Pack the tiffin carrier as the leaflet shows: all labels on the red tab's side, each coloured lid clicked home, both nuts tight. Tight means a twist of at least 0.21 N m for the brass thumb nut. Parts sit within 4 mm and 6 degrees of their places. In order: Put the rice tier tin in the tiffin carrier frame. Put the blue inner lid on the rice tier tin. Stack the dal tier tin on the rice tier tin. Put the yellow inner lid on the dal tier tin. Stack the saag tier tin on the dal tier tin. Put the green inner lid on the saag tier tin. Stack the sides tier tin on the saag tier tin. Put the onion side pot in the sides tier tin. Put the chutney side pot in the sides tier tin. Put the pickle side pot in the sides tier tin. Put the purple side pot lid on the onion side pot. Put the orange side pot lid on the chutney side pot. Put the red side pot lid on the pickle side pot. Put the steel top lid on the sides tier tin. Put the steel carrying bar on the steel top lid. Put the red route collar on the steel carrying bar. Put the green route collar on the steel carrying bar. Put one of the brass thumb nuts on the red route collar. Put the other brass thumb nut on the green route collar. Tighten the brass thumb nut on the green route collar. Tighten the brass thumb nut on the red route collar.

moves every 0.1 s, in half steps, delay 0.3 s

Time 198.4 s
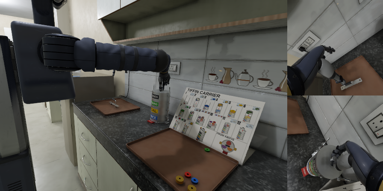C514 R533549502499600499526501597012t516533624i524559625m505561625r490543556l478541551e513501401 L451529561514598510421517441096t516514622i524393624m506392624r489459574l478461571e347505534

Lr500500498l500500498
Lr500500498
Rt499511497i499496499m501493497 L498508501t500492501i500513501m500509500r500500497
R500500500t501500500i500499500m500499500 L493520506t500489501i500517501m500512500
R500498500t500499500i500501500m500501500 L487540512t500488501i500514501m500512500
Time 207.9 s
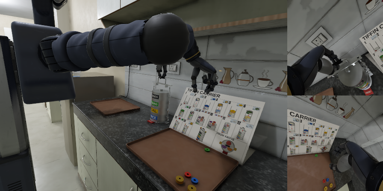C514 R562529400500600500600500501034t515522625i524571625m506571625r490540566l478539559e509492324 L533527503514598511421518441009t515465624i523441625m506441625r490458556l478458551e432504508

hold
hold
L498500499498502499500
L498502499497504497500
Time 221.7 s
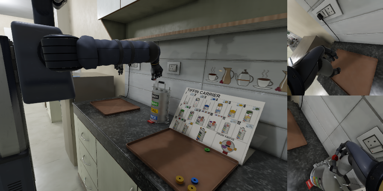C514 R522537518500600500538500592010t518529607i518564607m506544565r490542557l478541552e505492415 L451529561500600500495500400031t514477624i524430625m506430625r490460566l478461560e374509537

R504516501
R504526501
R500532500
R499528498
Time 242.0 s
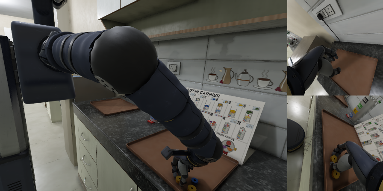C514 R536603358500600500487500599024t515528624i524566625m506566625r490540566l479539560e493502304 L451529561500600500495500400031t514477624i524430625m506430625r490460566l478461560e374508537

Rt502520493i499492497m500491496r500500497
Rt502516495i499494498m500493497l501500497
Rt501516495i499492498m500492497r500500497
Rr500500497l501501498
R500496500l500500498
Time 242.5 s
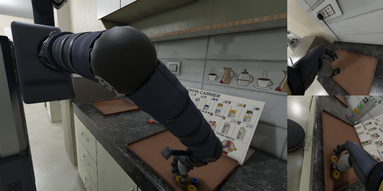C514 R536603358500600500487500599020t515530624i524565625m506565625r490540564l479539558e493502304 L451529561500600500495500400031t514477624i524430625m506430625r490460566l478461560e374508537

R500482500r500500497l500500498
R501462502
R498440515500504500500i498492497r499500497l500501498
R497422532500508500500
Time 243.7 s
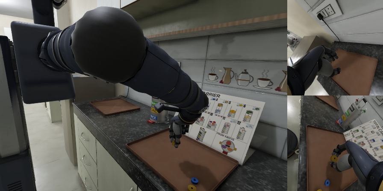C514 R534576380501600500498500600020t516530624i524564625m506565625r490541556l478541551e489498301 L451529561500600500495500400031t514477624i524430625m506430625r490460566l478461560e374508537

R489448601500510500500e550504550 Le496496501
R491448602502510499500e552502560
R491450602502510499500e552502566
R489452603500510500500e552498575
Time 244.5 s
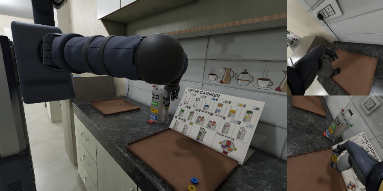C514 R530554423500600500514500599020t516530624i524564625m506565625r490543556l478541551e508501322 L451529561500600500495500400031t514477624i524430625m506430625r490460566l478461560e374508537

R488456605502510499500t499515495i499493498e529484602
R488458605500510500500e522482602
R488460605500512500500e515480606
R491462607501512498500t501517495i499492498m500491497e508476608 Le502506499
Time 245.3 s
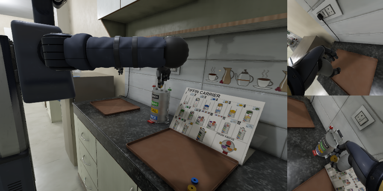C514 R526536468500600500530500595020t514530624i524564625m506565625r490543556l478541551e521494365 L451529561500600500495500400031t514477624i524430625m506430625r490460566l478461560e374508537

R489476609501512498500
R489482609502514499500
R490496605502514499500t503523492i497489497m499487495e447488608
R491510592501514498500
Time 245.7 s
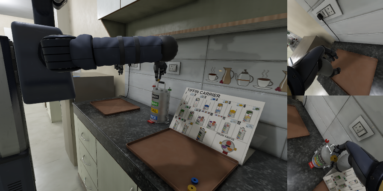C514 R524529491500600500537500593019t514531623i524564625m506565625r490543556l478541551e517490389 L451529561500600500495500400031t514477624i524430625m506430625r490460566l478461560e374509537

R495520562501512498500t502521493i498490497m499488496
R499526532500508500500t502520494m500489496
R503518510502504499500t501516495i499492497m501491496
R502508501t501511497i498494498m501493497
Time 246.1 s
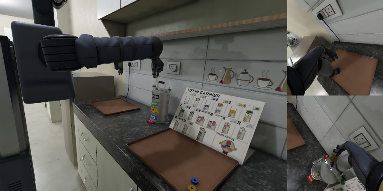C514 R521527513500600500546500589019t515531624i524564625m506565625r490543556l478541551e506488412 L451529561500600500495500400031t514477624i524430625m506430625r490460566l478461560e374509537

Ri498495499
hold
hold
R500510500i499494498
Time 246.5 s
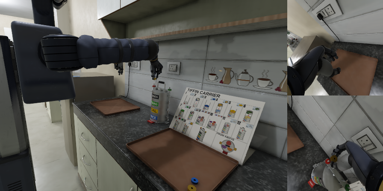C514 R521531518500600500550500587019t515530624i524563625m506565625r490543556l478541551e503490416 L451529561500600500495500400031t514477624i524430625m506430625r490460566l478461560e374509537

R501520498
R501528498
R501530498
R500526500
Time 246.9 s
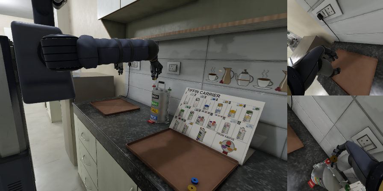C514 R521532518500600500550500587020t515530624i524564625m506565625r490543556l478541551e504490416 L451529561500600500495500400031t514477624i524430625m506430625r490460566l478461560e374509537

R500520500
R500516500
R499514498
R499510498
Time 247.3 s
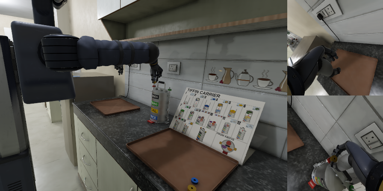C514 R521538518500600500550500587020t515530624i524564625m506565625r490543556l478541551e504493416 L451529561500600500495500400031t514477624i524430625m506430625r490460566l478461560e374509537

Rt501514496
R500504500498502501500t501516495i499493498m500492497
Rt501518494i498492498m500490497
Rt502520493i498491497m500489496
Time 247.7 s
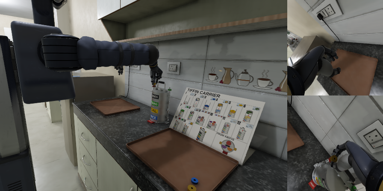C514 R521541518500600501550499587020t515530624i524563625m506565625r490543556l478541551e504495416 L451529561500600500495500400031t514477624i524430625m506430625r490460566l478461560e374509537

Rt501515495i499493498m500492497
R502502499t500505499i500498499m500497499
R502500499t500499500i500501500m500501500
Rt500498500i500503500m500502500
R500496500t500497500i500504500m500504500
R500480500t500497500m500504500
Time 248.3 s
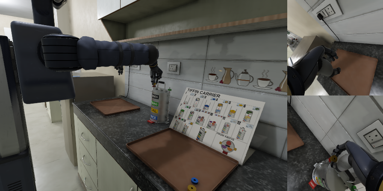C514 R521541518500600500550500586020t515529624i525564625m506565625r490543556l478541551e504495416 L451529561500600500495500400031t514477624i524430625m506430625r490460566l478461560e374509537

R499462498500498500500i500502500
R501444487500496500500t500498500i500502500m500501500r500500503l500500502e505464488
R503436472500494500500i499502500r500499504l500499503e515460473
R508448442500492500500r500498507l501498506e536474442
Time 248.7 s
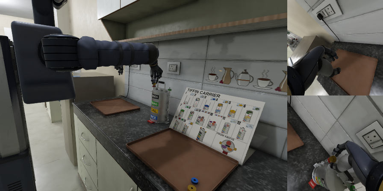C514 R521538518500600500550500586028t515526624i525568625m506569625r490543556l478541551e504494416 L451529561500600500495500400031t514477624i524430625m506430625r490460566l478461560e374509537

R513472413500490500500
R518496393500490500500r500500504l500500503
R516512387501490502500r500500502l500500502
R514524388499490502500r500500502l500500502
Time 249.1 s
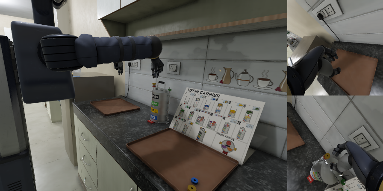C514 R522527509500600500546500589031t515524624i524570625m506570625r490541562l479540556e508488410 L451529561500600500495500400031t514477624i524430625m506430625r490460566l478461560e374509537

R515528390498490501500e529514388
R513532390498490501500r500499502
R513536390499492502500
R515540392499492502500
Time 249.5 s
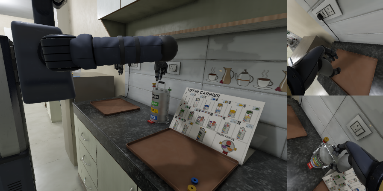C514 R526530486500600500540500592031t515524624i524570625m506570625r490541565l478539559e518490386 L452529561500600500495500400031t514477624i524430625m506430625r490460566l478461560e374509537

R516540394498492501500
R514542394498492501500
R514542394500492500500e481518395
R514542396501492502500e475510397
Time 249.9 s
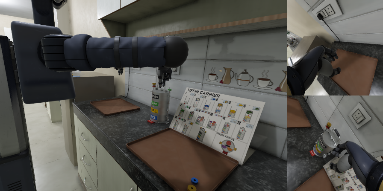C514 R529537463500600500534500594031t515524624i524570625m506570625r490540566l478540559e521495363 L451529561500600500495500400031t514477624i524430625m506430625r490460566l478461560e374509537

R514544396499492502500
R514546396498492501500
R512546397500492500500
R513546399500492500500
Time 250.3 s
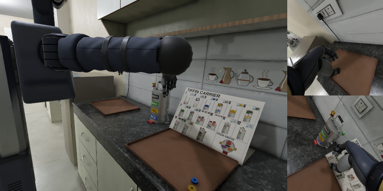C514 R532546441500600500528500596031t515524624i524570625m506570625r490540566l478540559e517498340 L451529561500600500495500400031t514477624i524430625m506430625r490460566l478461560e374508537

R513548399500492500500
R513548399498492501500
R515548398499492502500
R515550398501492502500
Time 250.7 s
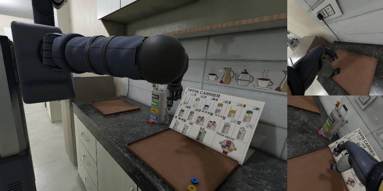C514 R534556419501600500523500597031t515524624i524570625m506570625r490540566l478540559e508501321 L451529561500600500495500400031t514477624i524430625m506430625r490460566l478461560e374509537

R513552399500492500500
R514552401500492500500
R514552401500492500500
R514552401500492500500
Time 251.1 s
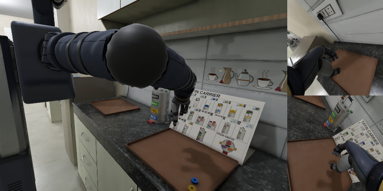C514 R537567397500600500517500599031t515524624i524570625m506570625r490540566l478540559e497501308 L451529561500600500495500400031t514477624i524430625m506430625r490460566l478461560e374509537

R514554403498492501500
R514556403498490501500
R514558403499490498500
R514556409499490498500
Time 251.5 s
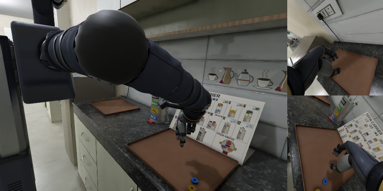C514 R540578375500600500512500599031t515524624i524570625m506570625r490540566l478540559e489499301 L451529561500600500495500400031t514477624i524430625m506430625r490460566l478461560e374509537

R511552420500490500500
R507542444500492500500
R505530467500494500500
R503516487
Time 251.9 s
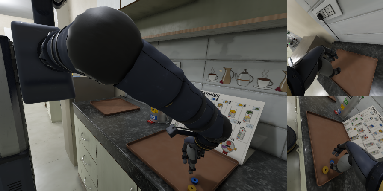C514 R543590356500600500505500600031t515524624i524570625m506570625r490540566l478540559e487498300 L451529561500600500495500400031t514477624i524430625m506430625r490460566l478461560e374509537

R498506494
R499502498498498499500
R499500498
R500500500500500500500
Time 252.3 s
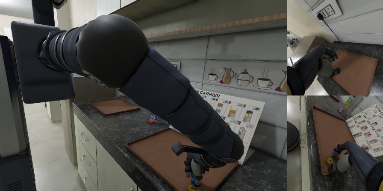C514 R544595349500600500501500600031t515524624i524570625m506570625r490540566l478540559e489500301 L451529561500600500495500400031t514477624i524430625m506430625r490460566l478461560e374509537

hold
hold
hold
R500514500
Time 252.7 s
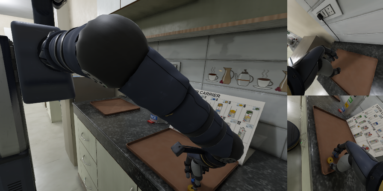C514 R544596349500600500501500600031t515524624i524570625m506570625r490540566l478540559e489500301 L451529561500600500495500400031t514477624i524430625m506430625r490460566l478461560e374509537

R499528498
R499532498
R500528500
R500518500
hold
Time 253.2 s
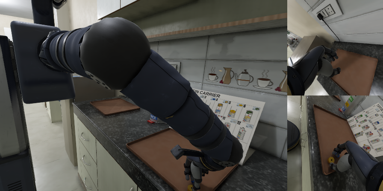C514 R544598349500600500501500600031t515524624i524570625m506570625r490540566l478540559e491501302 L451529561500600500495500400031t514477624i524430625m506430625r490460566l478461560e374509537

hold
R500500500
hold
hold
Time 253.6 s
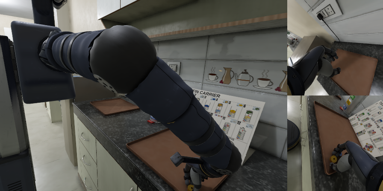C514 R544603349500600500501500600031t515524624i524570625m506570625r490540566l478540559e492502304 L451529561500600500495500400031t514477624i524430625m506430625r490460566l478461560e374509537

Rt500503500i500497500m500496500
R500502500t500504500i500496500
Rt500504500m500496500
Rt500504500i500496500m500496500
Rt500499500i500496500m500496500
Rt500503499i500499500m500499499
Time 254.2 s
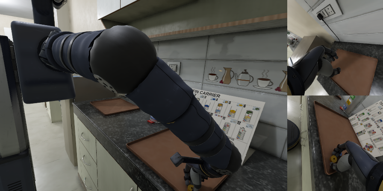C514 R544603349500600500501500600026t515526624i524567625m506567625r490540566l478540559e493502304 L451529561500600500495500400031t514477624i524430625m506430625r490460566l478461560e374509537

Rt501513497i499496499m500495498r500501498l500500499
Rt502523493i499493497m500492496r500500497l501500497
Rt503525491i498489496m499489495r500500497
Rt502525491i498487496m499487495r500500497
R498496501i498486496r500500497l500500498
